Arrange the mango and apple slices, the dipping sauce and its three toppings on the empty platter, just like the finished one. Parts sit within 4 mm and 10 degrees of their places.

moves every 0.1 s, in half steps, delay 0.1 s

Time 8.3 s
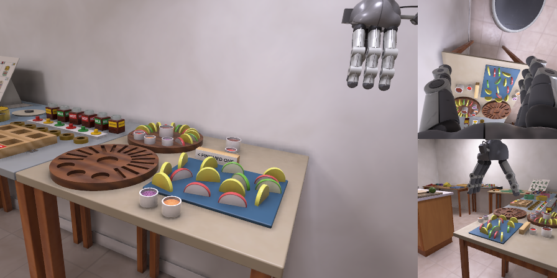C517 R593504414500600500469500405152t500408676i530590678m500590678r470590678e634390337

hold
Ri500503499r500503499
Ri500513494r500513494
Ri500521490r500521490
Ri500528482r500528482
Ri500521485r500521485
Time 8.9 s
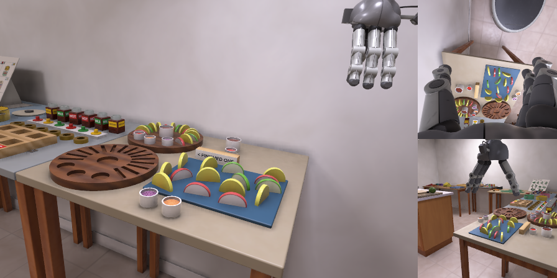C517 R593504414500600500469500405152t500408676i530611668m500590678r470611668e634390337

Ri500512490r500512490
hold
Ri500508494r500508494
Rt500501500i500507494m500499500r500507494
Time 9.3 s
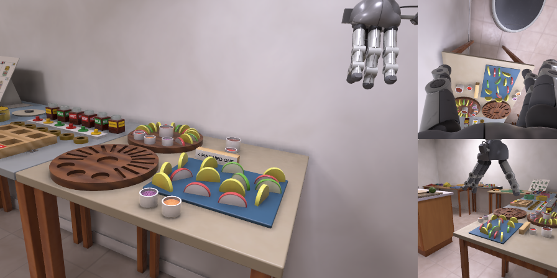C517 R593504414500600500469500405152t500407676i530619662m500590678r470619662e634390337

R506502500500508500500t500509500m500491500
R511508499499520502500t500512500m500488500
R521516500496538502500t500511500m500489500
R534522500496556502500t500509499m500490499
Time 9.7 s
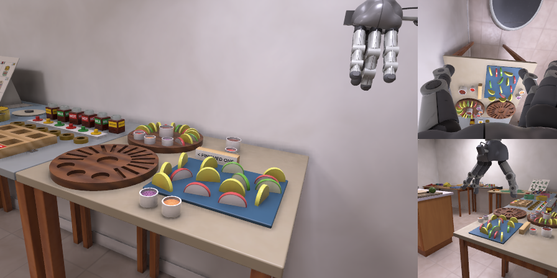C517 R595505414499600499455498411137t500418676i530624657m500579679r470624657e635390337

R541526501496570502500t500508499m500489499
R543528499496574505500t500507500m500489500
R541528501498576506500t500507500m500488500
R541530504498576506500t500507500m500488500
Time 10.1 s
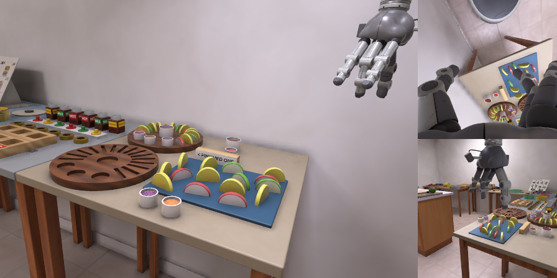C517 R604512414495600497414494449117t500426676i530624657m500566678r470624657e636390338

R539528504498574506500t500507500m500488500
R537526506498572506500t500508500m500488500
R530522505499558504500t500508500m500488500
R520516504500540503500t500509500m500488500
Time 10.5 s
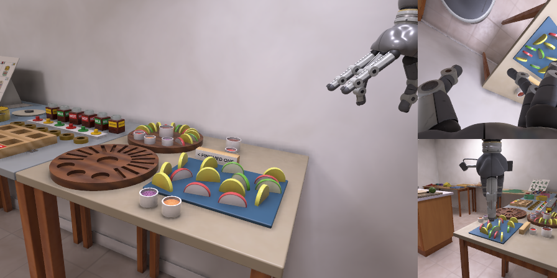C517 R612517416490599500401490499094t500434676i530624657m500552678r470624657e637390338

R512510502502524501500t500509500m500488500
Rt500510500m500488500
Rt500510500m500488500
Rt500510500m500488500
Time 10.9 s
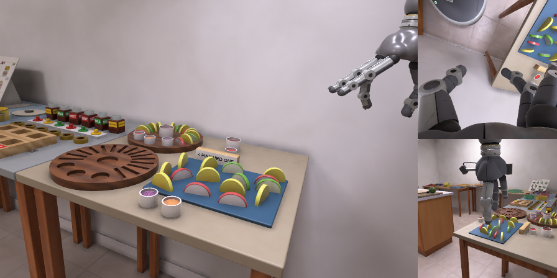C517 R613519416489599501401489510071t500444676i530624657m500538678r470624657e637390338

Rt500510500m500488500
Rt500511500m500488500
Rt500512500m500488500 B500500501
Rt500512500m500495500 B501500506
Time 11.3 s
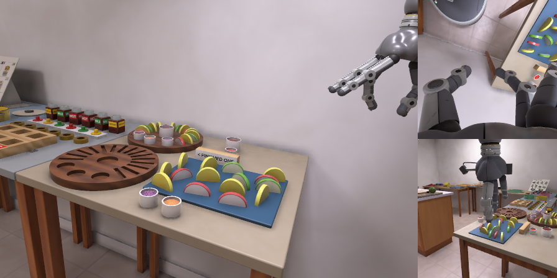C517 R613519416489599501401489509045t500455676i530624657m500524678r470624657e637390338

Rt500513500m500495500 B503500514
Rt500513500m500497500 B505500522
Rt500513499 B506500530
R498500499t500513499 B508500537
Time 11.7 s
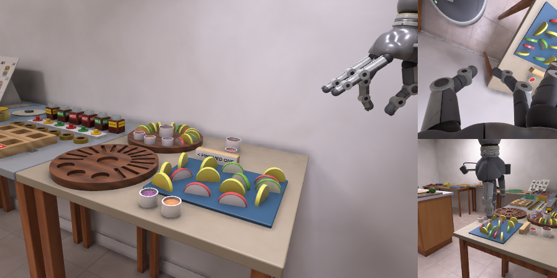C517 R605519414489599501401489503027t500469676i530624657m500519678r470624657e634390337

Rt500506498i500499500m500491497r500499500 B509500544
Rt500502500i500500499m500499500r500500499 B510500550
Rt500503499i500500499m500496498r500500499 B512501556
Rt500510497i500496504m500487495r500496504 B513501561
